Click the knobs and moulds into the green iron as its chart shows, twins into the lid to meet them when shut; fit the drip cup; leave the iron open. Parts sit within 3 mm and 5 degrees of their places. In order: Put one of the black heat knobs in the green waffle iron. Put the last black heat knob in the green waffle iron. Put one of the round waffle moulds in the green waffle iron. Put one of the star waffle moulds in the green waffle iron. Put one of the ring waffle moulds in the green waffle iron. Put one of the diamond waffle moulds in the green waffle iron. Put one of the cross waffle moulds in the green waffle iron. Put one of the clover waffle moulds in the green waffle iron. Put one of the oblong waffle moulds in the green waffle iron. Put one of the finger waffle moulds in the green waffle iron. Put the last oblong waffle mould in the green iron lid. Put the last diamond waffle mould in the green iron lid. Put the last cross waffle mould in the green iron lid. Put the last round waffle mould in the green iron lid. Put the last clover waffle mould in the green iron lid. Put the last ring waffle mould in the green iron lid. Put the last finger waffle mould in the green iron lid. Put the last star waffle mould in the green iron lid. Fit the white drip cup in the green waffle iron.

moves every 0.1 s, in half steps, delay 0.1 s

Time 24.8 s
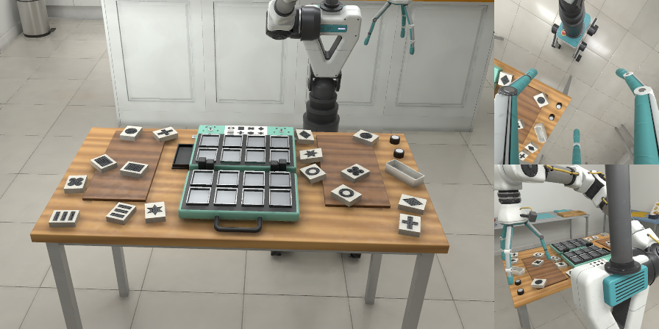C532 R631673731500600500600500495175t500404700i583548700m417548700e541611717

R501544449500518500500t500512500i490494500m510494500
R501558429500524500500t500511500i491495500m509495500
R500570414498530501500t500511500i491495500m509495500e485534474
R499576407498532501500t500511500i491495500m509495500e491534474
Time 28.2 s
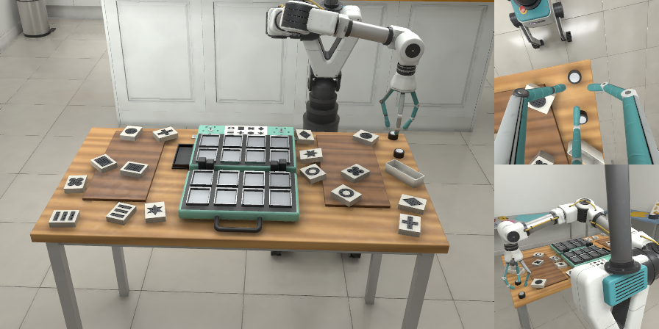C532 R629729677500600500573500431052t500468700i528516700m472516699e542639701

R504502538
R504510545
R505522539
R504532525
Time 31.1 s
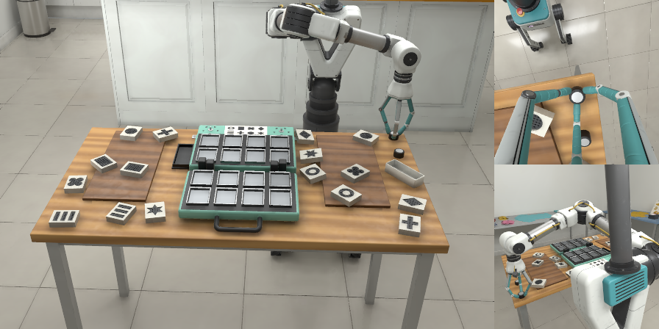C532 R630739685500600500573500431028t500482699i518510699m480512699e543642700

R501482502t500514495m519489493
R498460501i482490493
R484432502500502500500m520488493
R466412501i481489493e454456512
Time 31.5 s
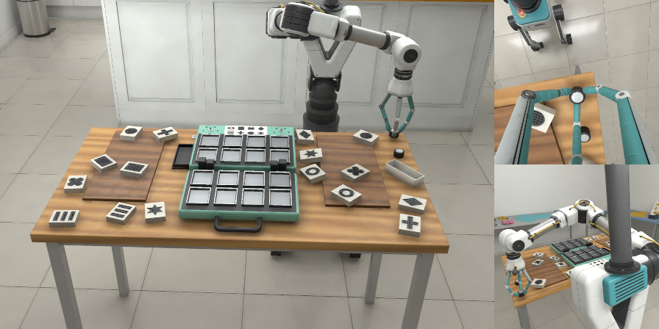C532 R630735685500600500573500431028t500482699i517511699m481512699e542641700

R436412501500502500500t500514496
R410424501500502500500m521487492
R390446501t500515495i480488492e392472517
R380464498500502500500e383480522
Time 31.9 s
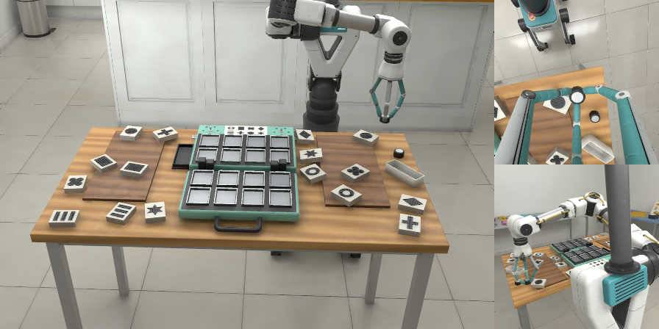C532 R617721685500600500572500430028t500482699i517511699m481512699e531633703

R374480500e381488526
R374492500501504502500
R373496499
R374498500501504502500
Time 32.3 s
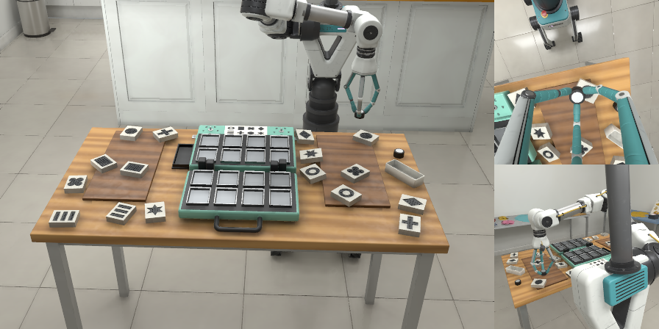C532 R594717684501600500571499429028t500482699i517511699m481512699e509630707

R373498499e387514543
R373498499e392514550
R374498500500502503500e396518555
R374498500e398526558
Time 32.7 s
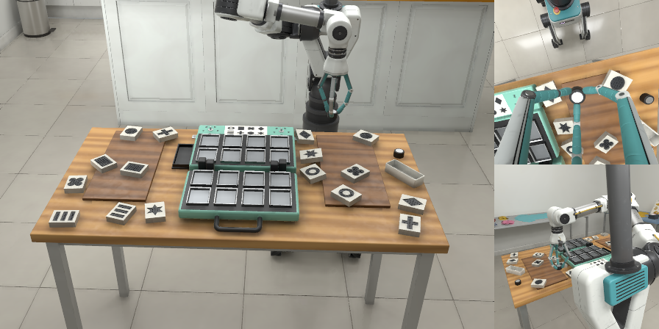C532 R571717684501600500570499428028t500482699i517511699m481512699e488632715

R374500500501504502500e402530563
R375502498e405532567
R376508499e411534571
R382514500500502503500
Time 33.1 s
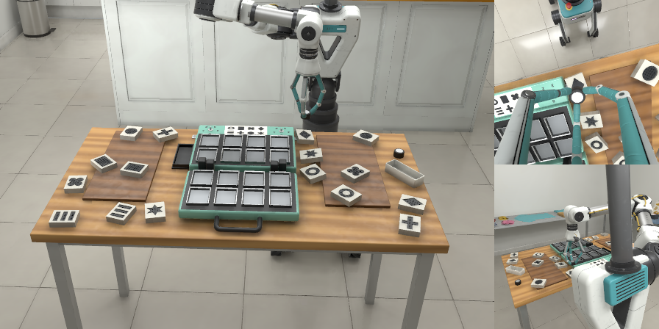C532 R548718683501600500568500427028t500482699i517511699m481512699e469637727

R404526500
R433532501500502503500
R466528501
R487520503
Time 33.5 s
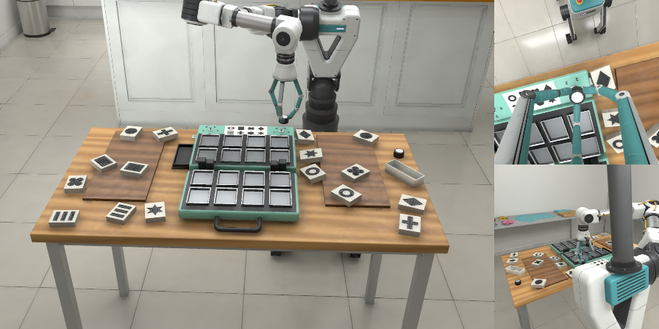C532 R531723683500600500568500426028t500482699i517511699m481512699e458644737

R498510501
R503506500t500514496i480489492m522487492
hold
R504502502
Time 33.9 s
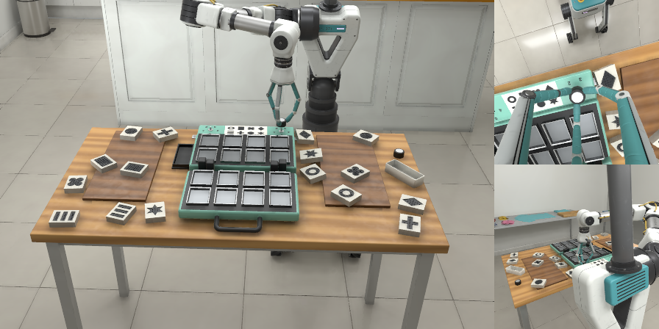C532 R530726683500600500567500426028t500482699i517511699m481512699e456645738

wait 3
R501498502
hold
hold
R504510502
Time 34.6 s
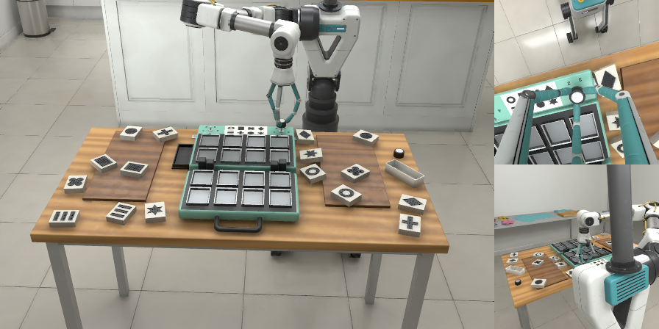C532 R530726683500600500567500426028t500482699i517511699m481512699e456646737

R505520504
R504526502
R501524502
R501516502
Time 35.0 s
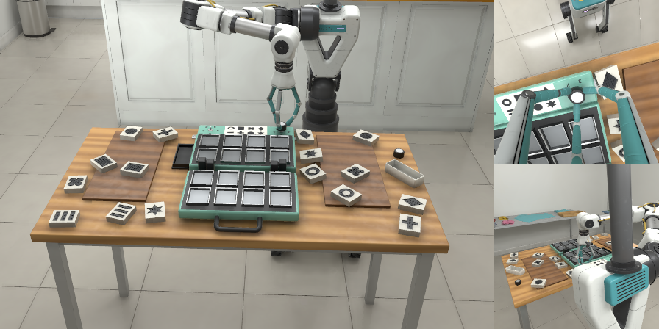C532 R530730683500600500568500426028t500482699i517511699m481512699e456647737

R501508502
hold
R501502502
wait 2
Rt499525491i467482485m535480484
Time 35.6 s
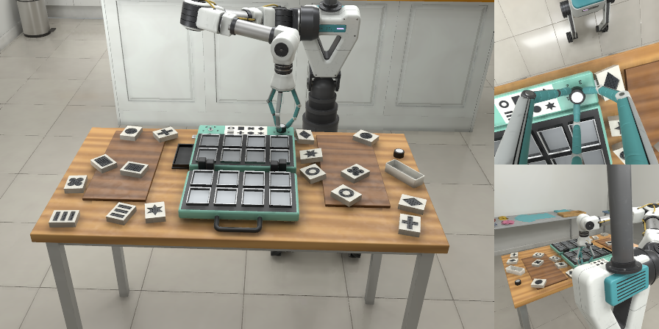C532 R530731683500600500568500426028t500482699i517510699m481512699e456648737

R501504502t499538483i452473472m550471471
R501510502t499540482i450472470m552471469
R503518500t499539482m551470469e497504500
R503528500t499539483
R503536500t500541481i451472471m550470471
R501536502
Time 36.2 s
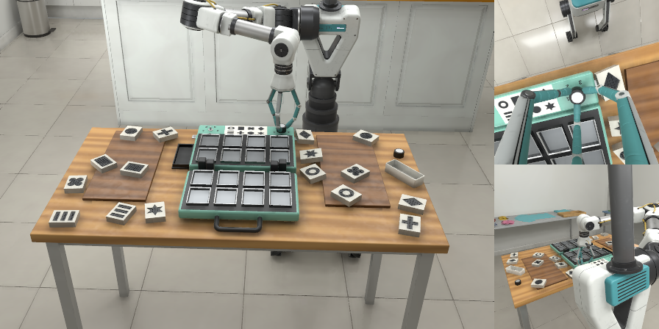C532 R530732683500600499568500426026t500483698i517509698m482512698e456648737

R500534500502500499500
hold
hold
R501516502
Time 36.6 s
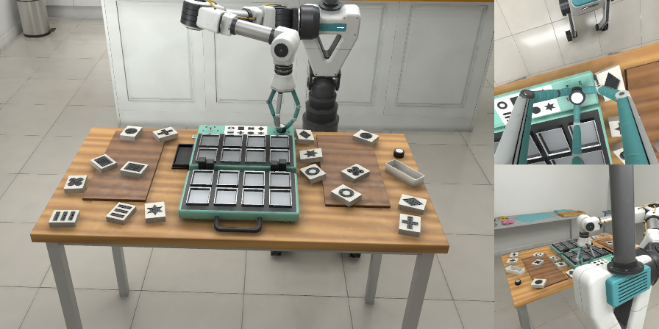C532 R530732683500600499568499426026t500482697i517509698m482512698e456648737

R501502502t500531487i461478481m539477481
R503500500t500511497i486492496m514492496
Rt500499500i500500501m500500501
Rt500499500i501501500m499501500
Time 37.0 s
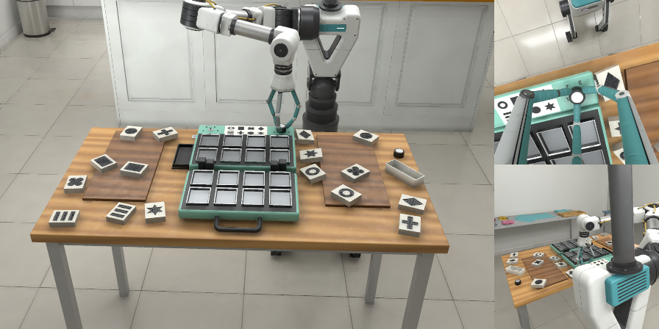C532 R530732683500600500568499426027t500482697i518509698m481511698e456648737

Rt500499500m499501500
Rt500499499i501501499m499501499
Rt500496500i504503500m496502500
Rt500493501i506504501m494503501
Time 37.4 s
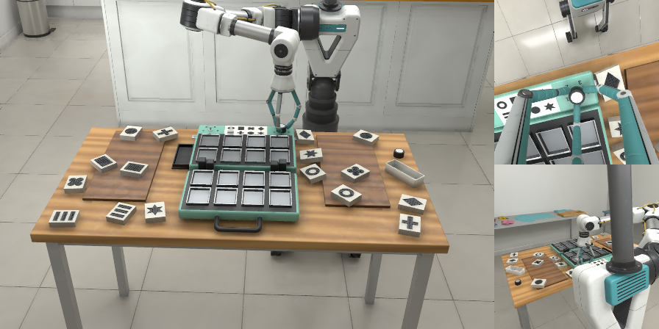C532 R530732683500600500568500426033t500479698i520510698m479513698e456648737

Rt500493502m496502501
Ri502502501m499500501
R501494502
R503480500
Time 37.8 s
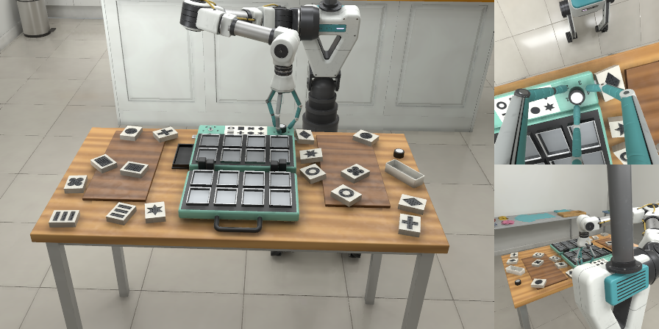C532 R530732683500600500568500426046t500471699i525514699m474515699e456648737

R510462500500502500500m499500500
R532442493i501500500m499500500
R559434485500504500500t500499500i501501500e543456467
R589440475500506500500e567448446
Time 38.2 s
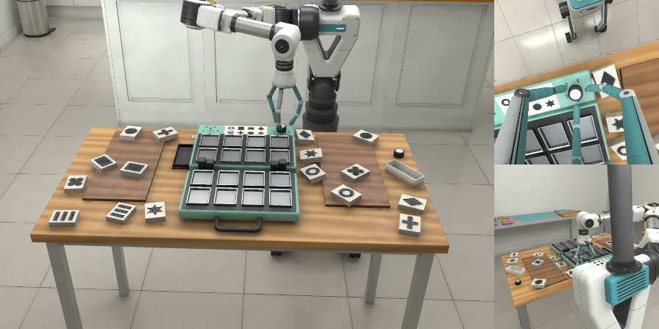C532 R532727683501600500567499426046t500471699i525515700m474515700e457646736

R608456470500506500500t500499500m499501500
R618474467500506500500t500499500
R623486466500506500500t500499500i501500500m499501500
R624494465500506500500e601484431
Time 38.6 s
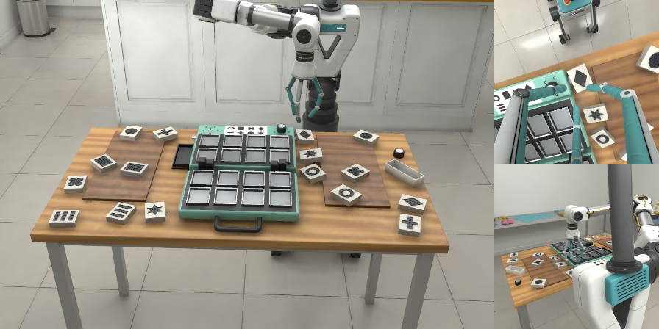C532 R549718677500600500564500423048t500470699i526515700m473515700e471637725

R624496465500506500500t500499500i501501500e601488438
R623498466499506498500m499500500e606492441
R623498466499506498500t500499500i501501500e608496447
R623498466499506498500
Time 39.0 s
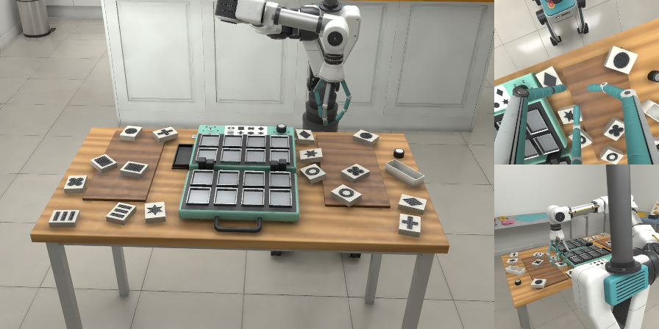C532 R571718671500600501561501421050t500468699i527516700m473516700e491634713

R624498465499506498500m499501500
R624498465499506498500
R624498465497506500500e618510470
R623502466497506500500e623514476
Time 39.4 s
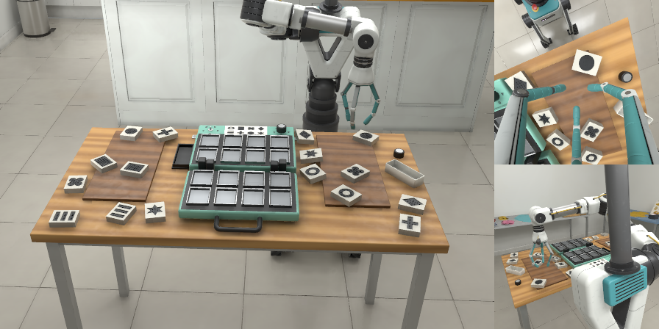C532 R594718664500600501558500419052t500468699i528516700m472516700e512635704

R623506466497506500500e625520482
R618520467500506500500e623534486
R611530468499506498500
R586542477499506498500
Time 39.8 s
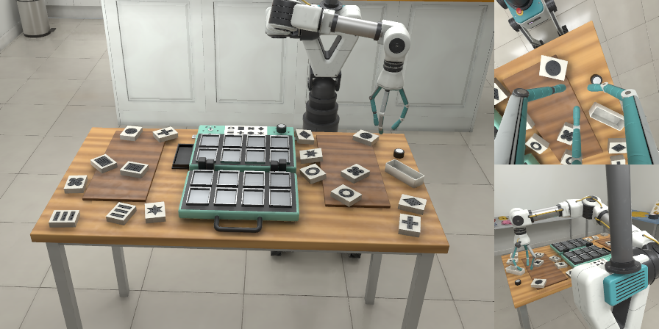C532 R616719657500600500555501416052t500468699i528516700m472516700e535638701

R556548485
R527540492
R509530498
R503516500
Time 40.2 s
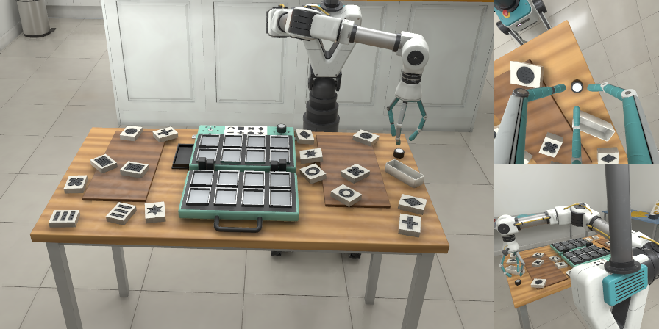C532 R628727654500600501553500415052t500468699i528516700m472516700e548645700

R500508503
hold
hold
hold
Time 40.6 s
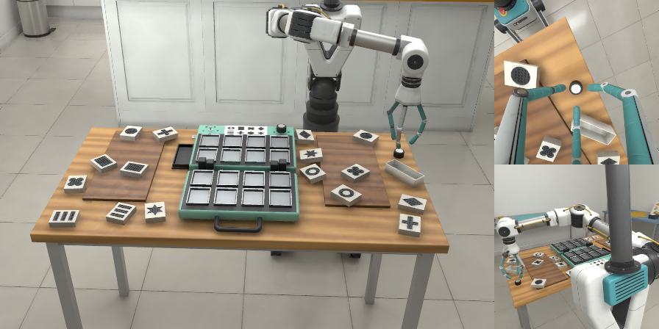C532 R628730653500600500553500415052t500468699i528516700m472516700e548646699

R501520504500502500500
R501540504t500502500i498499500m502499500e506516495
R501552504t500504500i495497499m506497499e505524494
R501546504t500501500i498499500m502499500
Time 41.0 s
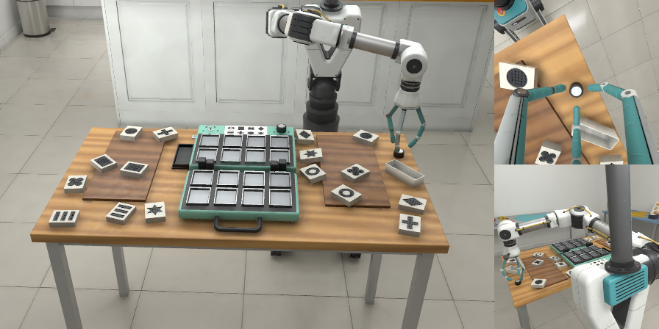C532 R628734654500600500552500415050t500469699i527516700m473516700e548647699

R501530504t500504499i494496499m506496499
Rt500499500i501500500m499501500
hold
Rt500501501i499499501m501499501
